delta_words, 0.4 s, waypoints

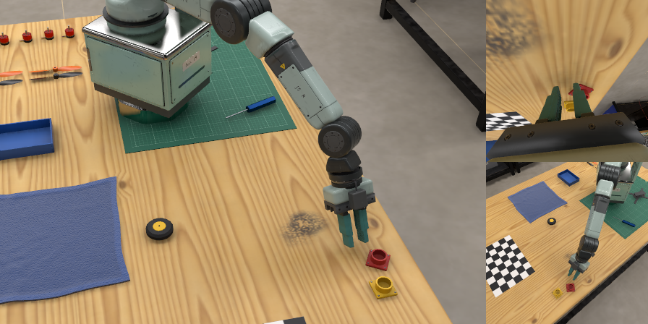R 256 1017 963, 20 88 -42, 91 -1 41, 25. Camera 1051, 1 64 76, 100 -2 0

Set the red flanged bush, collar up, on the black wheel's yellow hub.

R right 37 up 32 near 22 tipnear 10 ccw 4 tipright 5 open 45
